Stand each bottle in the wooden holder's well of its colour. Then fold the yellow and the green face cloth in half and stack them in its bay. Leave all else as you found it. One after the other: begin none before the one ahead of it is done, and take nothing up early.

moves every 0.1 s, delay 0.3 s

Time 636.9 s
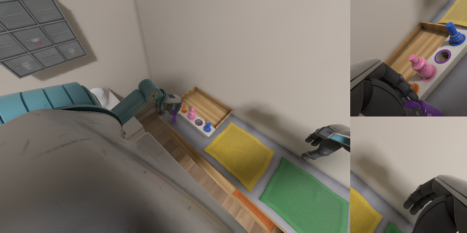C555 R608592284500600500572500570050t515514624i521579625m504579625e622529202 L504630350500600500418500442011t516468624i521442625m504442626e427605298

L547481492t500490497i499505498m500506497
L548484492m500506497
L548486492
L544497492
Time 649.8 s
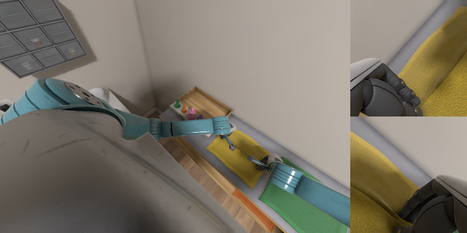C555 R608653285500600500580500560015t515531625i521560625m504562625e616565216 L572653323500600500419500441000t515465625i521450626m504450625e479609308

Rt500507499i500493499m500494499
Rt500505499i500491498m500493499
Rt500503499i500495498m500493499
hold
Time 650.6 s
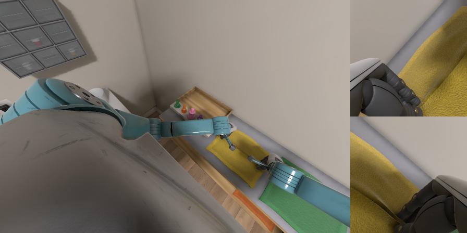C555 R608653285500600500580500560005t515533625i522553626m504553626e616565216 L572653323500600500419500441000t515465625i521450626m504450625e480609308

R500480502 L501481501501500499500
R501473502501500499500 L501473500
R503464503503500496500e506478497 L503464501502500497500
R504457504504500494500t501517495 L504457503504500494500
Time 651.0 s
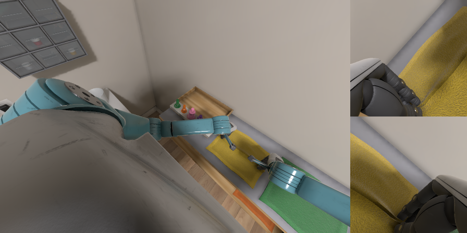C555 R607650285500600500580500560003t515534625i522553626m504552626e617562215 L572650323500600500420500441000t514460624i521453625m504452624e479608309

R505452505505500494500 L504452504505500493500e503493511
R505451506505500493500i498489496m500494497 L504451504505500493500i500505497
R506452506505500493500 L504452504505500494500
R506455506504500494500 L504455504505500494500t503491497i500505498
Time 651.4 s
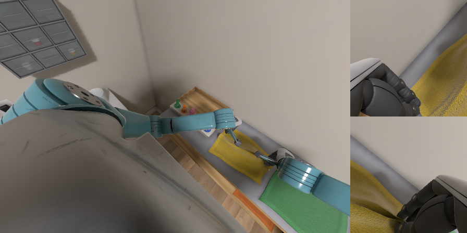C555 R608637286505600504580494560003t515535625i522553626m504552626e619555214 L573637324505600503420506441000t513459624i521452625m504452624e480607311

R504465504503500495500 L503465503504500495500t501498499i500501500m500499500
R503477502502500497500 L502477502502500497500i500501500
R501489501501500498500 L501488501t501499499
hold
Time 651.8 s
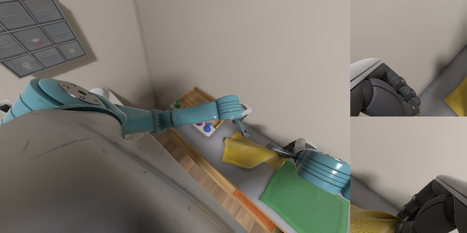C555 R611616289514598511579482559003t515535625i522553627m504552626e621546211 L575616326515598511421518442000t514458624i522451625m504452624e483604315

hold
hold
hold
Li499502499
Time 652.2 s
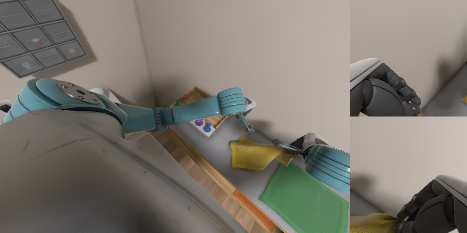C555 R612610290518598513578478558002t515535625i522554627m504552626e621543211 L576609327517598513421521442000t514460623i522450625m504451624e485603316

Lt501497500
hold
hold
hold
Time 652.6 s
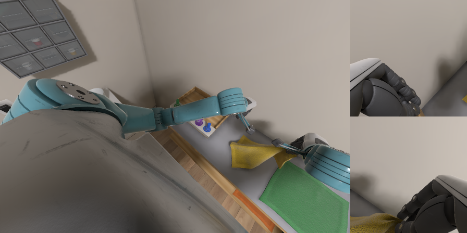C555 R612610290518598513578478558002t515535625i522554627m504552626e621543211 L576610327517598513421521442000t514460623i522450625m504451624e485603316

hold
hold
hold
hold
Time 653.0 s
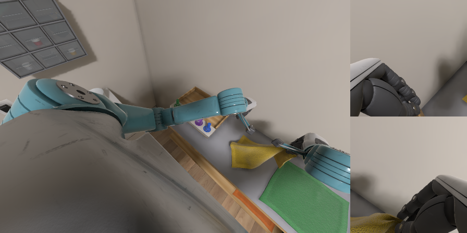C555 R612610290518598513578478558002t515535625i522554627m504552626e621543211 L576610327517598513421521442000t514459624i521450625m504450624e485603316

Lt501498499
hold
hold
hold
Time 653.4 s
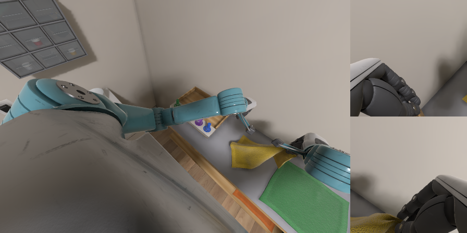C555 R612610290518598513578478558002t515535625i522554627m504552626e621543211 L576610327517598513421521442000t514459624i521450625m504450624e485603316

hold
hold
hold
hold
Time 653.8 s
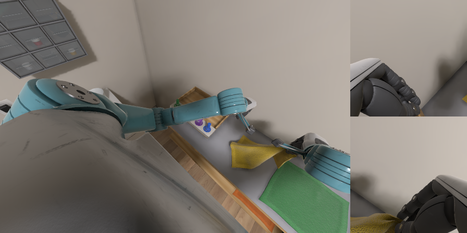C555 R612610290518598513578478558002t515535625i522554627m504552626e621543211 L576610327517598513421521442000t514460624i521450625m504450624e485603316

hold
hold
hold
hold
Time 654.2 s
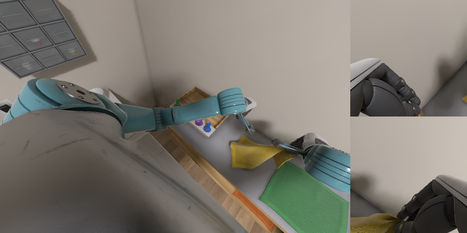C555 R612610290518598513578478558002t515535625i522554627m504552626e621543211 L576610327517598513421521442000t514460624i521450625m504450624e485603316

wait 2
R502504498500500501500 L501503498i500501499
R504509495499500502500 L501507496499500501500t501505500i500494501m500493501
R506516490498500503500 L502513491498500503500t501517501i501485502m500484502
R508522487497499504500 L503517488497500504500t501525501i502473501m500474501e504499500
R510525485496499505500 L503520486496499505500t500521501i500478500m500481500e504496504
R510526485496499505500 L503522486496499505500t500512500i499485499m500485500e505498500
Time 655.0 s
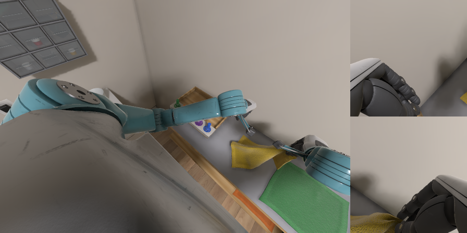C555 R613613288515598511579481559002t515535625i522553627m504552626e622544209 L576613325515598511421519442006t515465624i521444626m504444625e485603315

R509526485496500505500 L504522485496499505500m500493500
R509526485496500505500 L503522484496499505500
R510525485496500505500 L503521485496500505500
R509524486497499505500 L503519487497500505500
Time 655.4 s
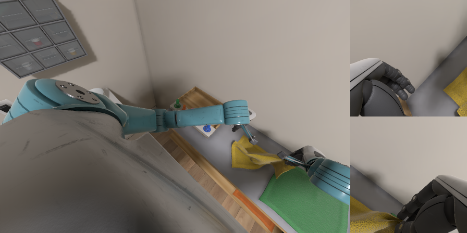C555 R617625281508600506579490560002t515535626i522553626m504552626e623548203 L578622318508600506421510440048t515485625i521422626m504422626e488603314

R507518490498499504500 L503514490497499504500
R504512493498500502500 L501509494
R502506496 L500504497499500501500
L500501499
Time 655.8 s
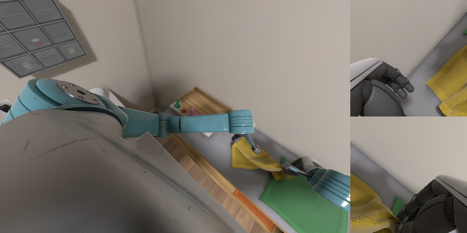C555 R620634275501600501579499562002t515535626i522553626m504551626e623551199 L579630312501600501421501439050t515485625i521421626m504421626e490604310

Rt501517494
hold
L501501500
L504506498500499500500
Ri498489496 L508512495500497500500
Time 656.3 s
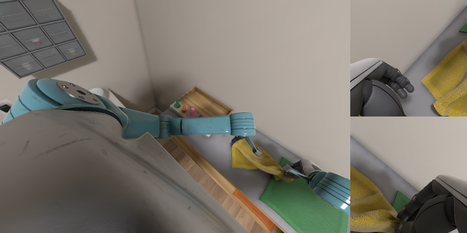C555 R621636274500600500579500561002t515535626i522553626m504551626e623552199 L579631312500600500421500439050t515485625i521421626m504421626e490604309

L514522490500494500500
L518528487500493500500
L516525489500494500500
L511517493500496499500
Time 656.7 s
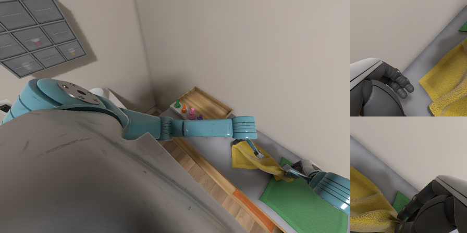C555 R621636274500600500579500561002t515534625i521552626m504551626e623552199 L581634310500600500423500436050t515485625i521421626m504421626e492605308

Ri500489496 L506513497
L501512499
L500513500
L500515500
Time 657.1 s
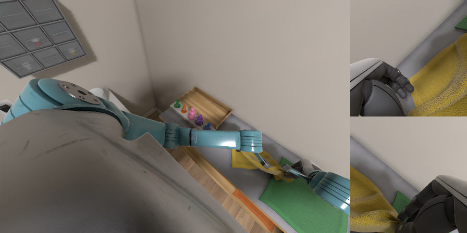C555 R621636274501600500579500561003t514534625i521552626m504551626e623552199 L587645306500600500428500430050t515485625i521421626m504421626e497605300

L500514500
L500511500
L500506500
hold
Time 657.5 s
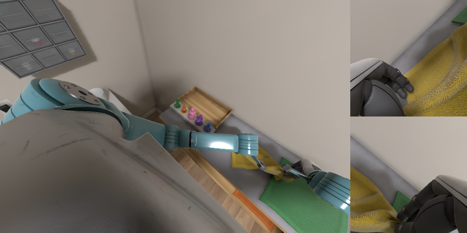C555 R621636274501600500579500561002t515534625i522552626m504551626e623552199 L587650306500600500428500430050t515485625i521421626m504421626e497606299

hold
L500501500t500495500i500503500m500503500
L500502500t500493500i500506500m500506500
hold
Lt500495500i500506500m500506500
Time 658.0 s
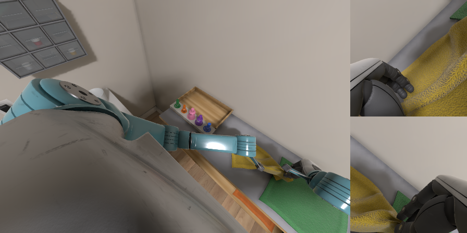C555 R621636274500600500579500561002t515534625i522552626m504551626e623552199 L587652306500600500428500431050t515485625i521421626m504421626e496606299

Lt500496500i500507500m500506500
Lt500496500i500507500m500506500
Lt500495500i500507500m500506500
Lt500495500i500507500m500506500
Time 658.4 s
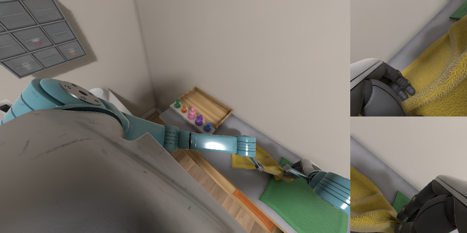C555 R621636274500600500579500561002t515534625i522552626m504551626e623552199 L587653306500600500428500431034t515477625i521429626m504429626e496606299

Lt500495500i500507500m500506500
Lt500495500i500507500m500506500
Lt500495499i500507499m500506499
Lt500494499i500507499m500506499
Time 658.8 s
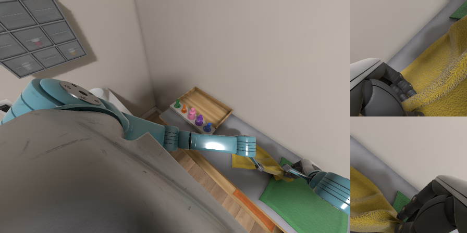C555 R621636274500600500579500561002t515534625i522552626m504551626e623552199 L587653306500600500428500431022t515473625i521437626m504435626e496606299

Lt500495500i500507500m500506500
Li500505500m500505500
Lt500496500i500507499m500505500
Lt500494500i500507498m500506500
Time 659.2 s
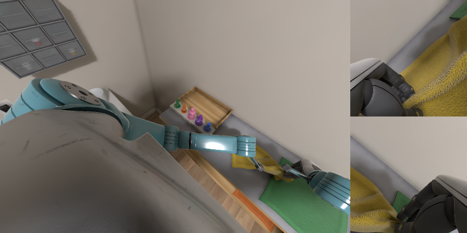C555 R621636274500600500579500561002t515534625i522552626m504551626e623552199 L587653306500600500428500431007t515466624i521445626m504444625e496606299

Lt500493499m500505500
Lt500497499i499503499m500506500
Lt500491498i499507498m501503499
Lt500486496i498510496m501504497
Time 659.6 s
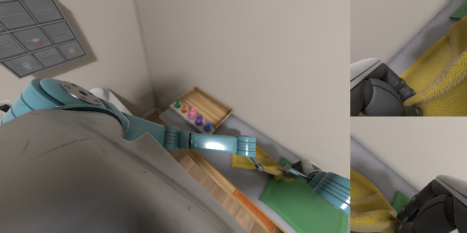C555 R621636274500600500579500561002t515534625i522552626m504551626e623552199 L587653306500600500428500431002t516466626i522448626m504449626e496606299

Lt501482495i498512496m501504497
hold
hold
hold
R500497500 L500494500e501498504
